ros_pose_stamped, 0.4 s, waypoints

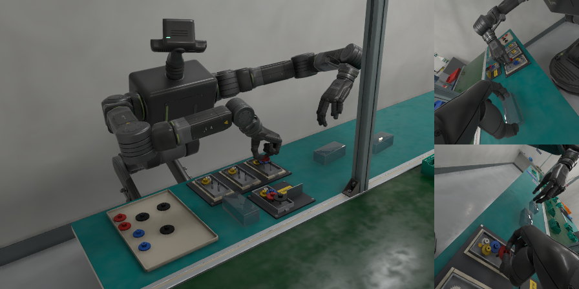R 483 116 45, 0 0 -100, 0 100 0, 0, tips 18 35 106, 19 56 108, 6 45 63, -10 43 56, -22 42 51. L 502 380 121, 0 0 -100, -17 99 0, 59, tips 15 -10 125, 24 -84 125, 6 -84 125, -10 -40 66, -21 -39 60. Base. Camera 1400 -604 661, -78 46 -43, 54 84 -7
right_pose: {position: {x: 0.4825, y: 0.1157, z: 0.0448}, orientation: {x: 0.000, y: -1.000, z: 0.001, w: 0.001}}
right_gripper: {position: 0.0002}
right_thumb: {thumb_x: 0.0177, thumb_y: 0.0351, thumb_z: 0.1058}
right_index: {index_x: 0.0187, index_y: 0.0562, index_z: 0.1077}
right_middle: {middle_x: 0.0065, middle_y: 0.0445, middle_z: 0.0629}
right_ring: {ring_x: -0.0100, ring_y: 0.0430, ring_z: 0.0557}
right_little: {little_x: -0.0219, little_y: 0.0418, little_z: 0.0505}
left_pose: {position: {x: 0.5020, y: 0.3803, z: 0.1208}, orientation: {x: 0.085, y: -0.996, z: 0.002, w: 0.000}}
left_gripper: {position: 0.0595}
left_thumb: {thumb_x: 0.0152, thumb_y: -0.0098, thumb_z: 0.1246}
left_index: {index_x: 0.0238, index_y: -0.0843, index_z: 0.1253}
left_middle: {middle_x: 0.0062, middle_y: -0.0842, middle_z: 0.1255}
left_ring: {ring_x: -0.0096, ring_y: -0.0403, ring_z: 0.0660}
left_little: {little_x: -0.0212, little_y: -0.0390, little_z: 0.0598}
base: {forward: 0.0000, left: 0.0000, turn_left: 0.000}

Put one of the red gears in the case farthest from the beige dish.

right_pose: {position: {x: 0.4827, y: 0.1159, z: 0.0426}, orientation: {x: -0.002, y: -1.000, z: 0.000, w: 0.001}}
right_thumb: {thumb_x: 0.0187, thumb_y: 0.0391, thumb_z: 0.1048}
right_index: {index_x: 0.0193, index_y: 0.0521, index_z: 0.1056}
right_middle: {middle_x: 0.0065, middle_y: 0.0441, middle_z: 0.0635}
right_ring: {ring_x: -0.0103, ring_y: 0.0424, ring_z: 0.0559}
right_little: {little_x: -0.0216, little_y: 0.0418, little_z: 0.0504}
left_pose: {position: {x: 0.5020, y: 0.3805, z: 0.1206}, orientation: {x: 0.085, y: -0.996, z: 0.002, w: 0.000}}
left_gripper: {position: 0.0605}
left_thumb: {thumb_x: 0.0154, thumb_y: -0.0093, thumb_z: 0.1246}
left_index: {index_x: 0.0237, index_y: -0.0837, index_z: 0.1253}
left_middle: {middle_x: 0.0062, middle_y: -0.0839, middle_z: 0.1254}
left_little: {little_x: -0.0208, little_y: -0.0389, little_z: 0.0596}
base: {forward: 0.0001, left: 0.0001, turn_left: 0.000}
